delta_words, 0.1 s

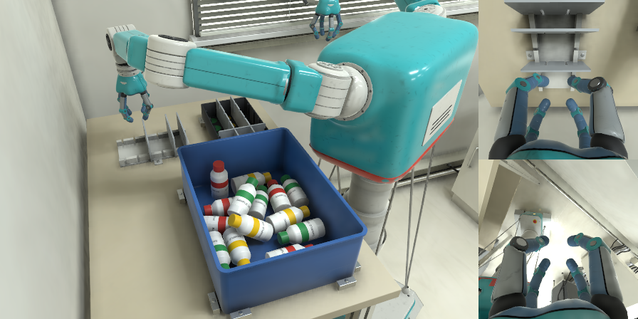R 299 473 1352, 3 100 0, 99 -3 16, 42, tips 0 -28 123, 27 0 123, 0 28 123, -28 0 123. L -296 558 958, 0 100 -1, 89 0 -45, 42, tips 0 28 123, 28 0 123, 0 -28 123, -27 0 123. Base. Camera 693, -1 60 80, 100 1 0

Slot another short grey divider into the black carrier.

R close 1t500500500i500500500m500500500r500500500 L right 6 down 19 away 4 tipaway 0 close 10t500495500i495500500m500505500r505500500 B500500500
